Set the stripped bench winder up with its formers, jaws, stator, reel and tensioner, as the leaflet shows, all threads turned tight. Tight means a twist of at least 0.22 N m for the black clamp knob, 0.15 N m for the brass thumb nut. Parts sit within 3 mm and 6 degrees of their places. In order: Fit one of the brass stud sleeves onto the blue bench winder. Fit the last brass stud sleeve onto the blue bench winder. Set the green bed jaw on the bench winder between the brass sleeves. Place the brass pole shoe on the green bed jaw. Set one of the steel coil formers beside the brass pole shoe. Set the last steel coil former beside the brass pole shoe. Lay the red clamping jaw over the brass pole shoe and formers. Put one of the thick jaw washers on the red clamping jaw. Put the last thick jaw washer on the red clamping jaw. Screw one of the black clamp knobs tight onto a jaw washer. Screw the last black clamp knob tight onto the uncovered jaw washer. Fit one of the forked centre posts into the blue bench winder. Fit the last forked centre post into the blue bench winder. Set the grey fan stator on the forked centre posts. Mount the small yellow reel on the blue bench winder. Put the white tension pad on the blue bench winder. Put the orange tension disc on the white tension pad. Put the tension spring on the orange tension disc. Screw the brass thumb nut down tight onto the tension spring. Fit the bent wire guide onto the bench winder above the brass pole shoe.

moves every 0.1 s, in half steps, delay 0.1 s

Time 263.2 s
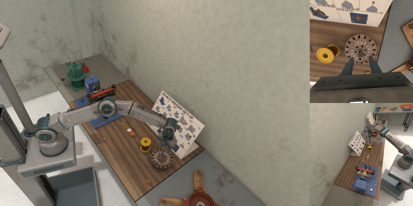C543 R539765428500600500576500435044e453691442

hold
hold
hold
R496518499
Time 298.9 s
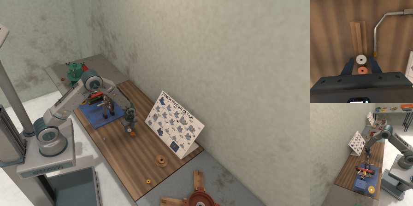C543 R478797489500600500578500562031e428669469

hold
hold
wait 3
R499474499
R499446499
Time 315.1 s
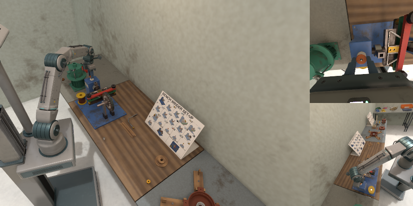C543 R394743576500600500562500422031e373660494

R500530500
R501516499
R501506499
hold
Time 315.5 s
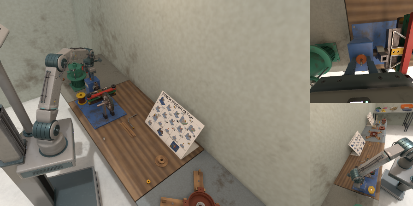C543 R394748576500600500562500422031e373662496

hold
R499502499500500500510
hold
hold
hold
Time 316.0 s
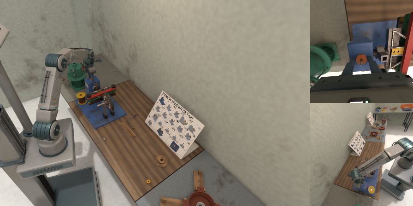C543 R393749576500600500562500422041e373662496

R500486500
R500462500
R501438499e491488489
R501424499e493486487
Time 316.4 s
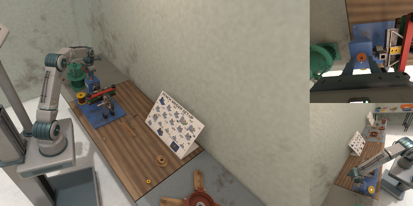C543 R394743576500600500562500422041e373661495

R506432489499500499492
R517454472
R529484447499500501500
R540508425
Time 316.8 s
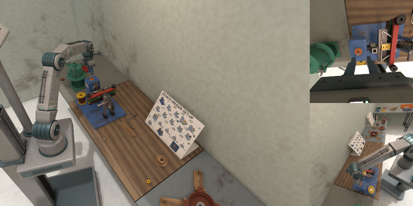C543 R396731572501600500562499422033e372657490

R547524406497502503500
R547530395497502503500
R547532389497502503500
R545532388496502504500
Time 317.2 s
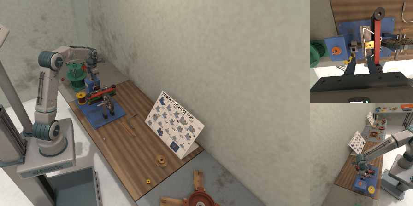C543 R406737552498600498561500421033e375648479

R544530386496502504500
R543530388497502506500
R541530386496502507500
R540532388494504506500
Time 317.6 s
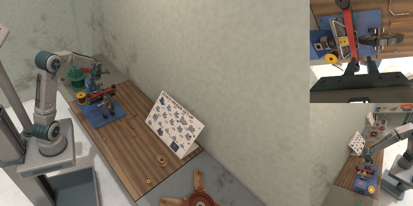C543 R415744528494600496560500420033e378642466

R538536389494504506500
R537538388496502504500
R536542389496502504500e511494480
R533546389494502506500e514500489
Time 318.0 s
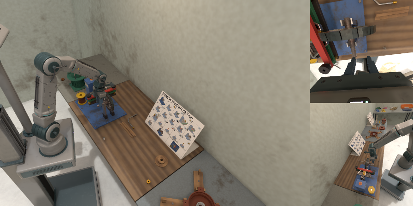C543 R423751504490599493559500419033e381639458

R531552394494502506500
R530556395496502504500
R527564398496502504500
R523574405496502504500
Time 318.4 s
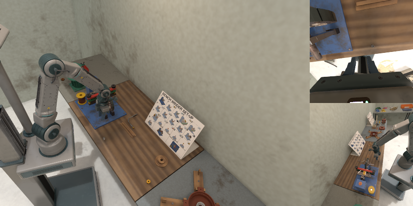C543 R430763481486599491557500418033e386640456

R519582426497502503500
R512586453497502503500
R505578477
R501562493
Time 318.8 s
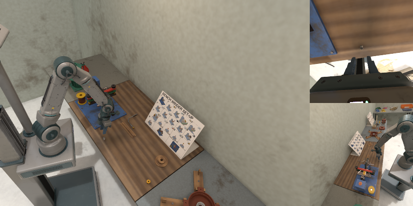C543 R433781468483598489556500417033e399646462

R500540497
R499518499500500500500
hold
hold
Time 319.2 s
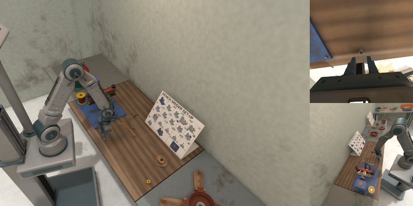C543 R433788467483598488556500417033e406651466

R500520503
R500544503
R500550503
R501542501
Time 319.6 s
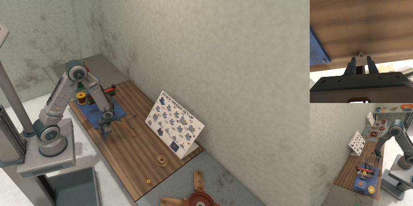C543 R433794467483598488556500417033e410654468

R500526500
R500512500
R500504500
hold
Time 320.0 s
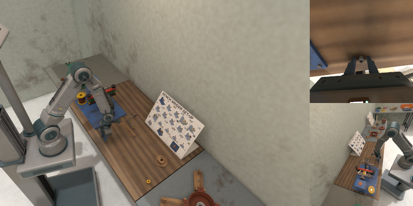C543 R434799468483598488556500417033e414658471

R500500500
R500500500500500500477
hold
R500500500
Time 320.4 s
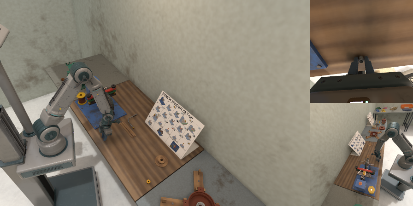C543 R433799467483598488556500417014e414659471

hold
hold
R500500500500500500495
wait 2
R500472500
R497444503
R485422521
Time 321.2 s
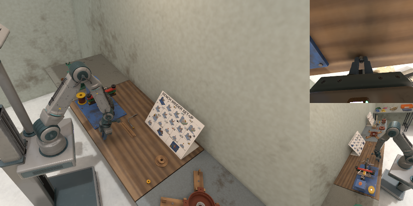C543 R434795468483598489556500417014e413657470

R471416544
R457414567e408454488
R449414578
R446416587499498501500
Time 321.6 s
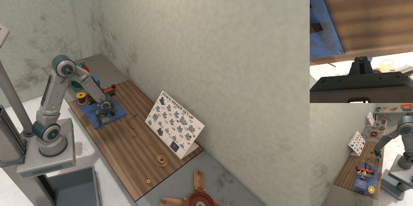C543 R426777478483598489556500417014e396647466

R450416588
R454416590500498500500
R456416591500498500500
R456418594501498501500
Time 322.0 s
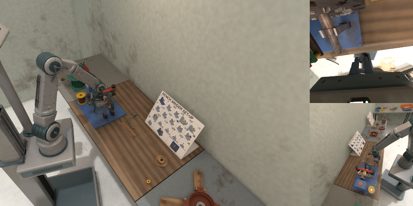C543 R416759497484598488557499418014e382640460

R459422597501496501500
R462430602
R463440609500498500500
R466452618500498500500
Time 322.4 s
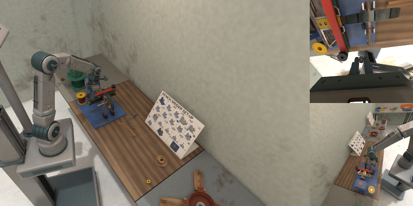C543 R407743518484598488559500419014e377640460

R467460622501496501500
R470470625
R475480626500498500500e497548586
R476488628500498500500e497558592
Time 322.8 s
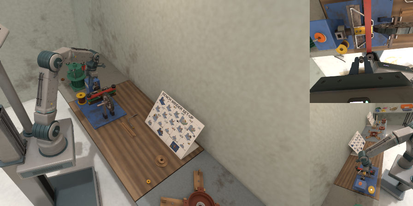C543 R400735544484598487561500420014e377646474

R475490626e501568591
R479494613503498500500
R484500594
R489512562
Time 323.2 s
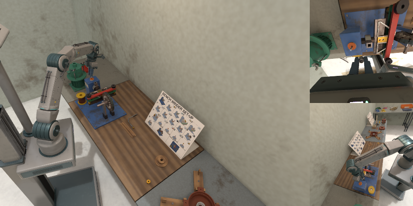C543 R395733569484598487562499421014e377660493

R495522534
R499516513
hold
R500500500
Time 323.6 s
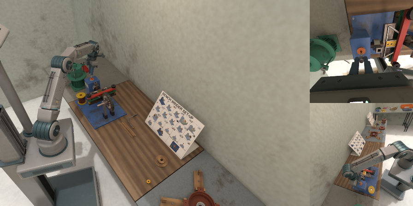C543 R394736576484598487562500421014e378667500

hold
hold
R501504499500498500500
R501510499
R501512499
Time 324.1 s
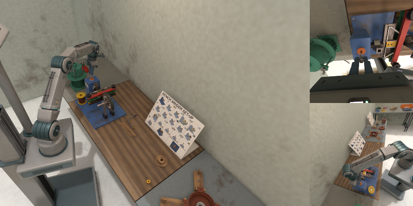C543 R394737576484598487562500422014e378668500

R500510500
R500508500
R500510500
hold
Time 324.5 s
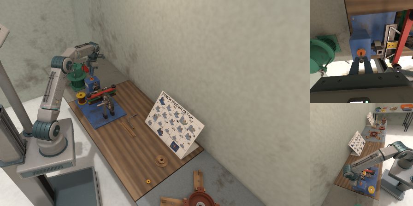C543 R394739576484598487563500422014e378668501

hold
hold
hold
R500514497
R500526497
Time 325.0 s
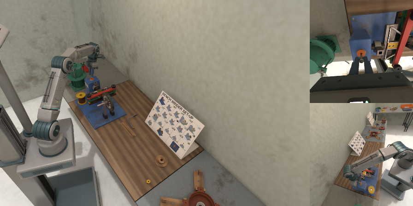C543 R394740576484598487563500422014e378668501

R500530500
R500524500
R500516500
hold
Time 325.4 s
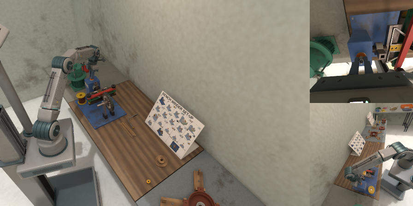C543 R394745576484598487563500422014e378669501

R500502500
hold
R500502500500500500510
hold
hold
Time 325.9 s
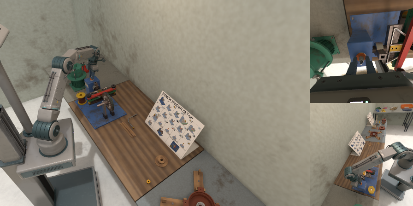C543 R394746576484598487563500422024e378669502

hold
R500494500
R500472500
R501450499
R503440494
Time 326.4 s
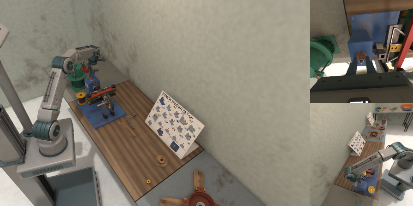C543 R394744576484598487563500422024e378669501

R505446486500500500519
R515468464
R528488437
R543504410
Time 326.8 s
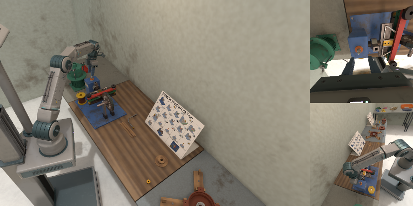C543 R395733573484598487563500422043e378664497

R551514393
R552522386e503446431
R554526385e504454436
R555526386e506462439
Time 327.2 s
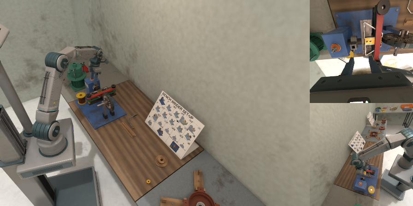C543 R405736552484598487562500422043e380652483

R560526388
R562528390500498497500
R564528392501496496500
R565528393503496497500
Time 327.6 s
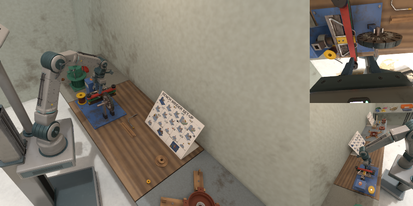C543 R418742528485598488563500422043e382645471

R568526393503496497500
R571528396
R571528399501496496500
R572528397501496496500
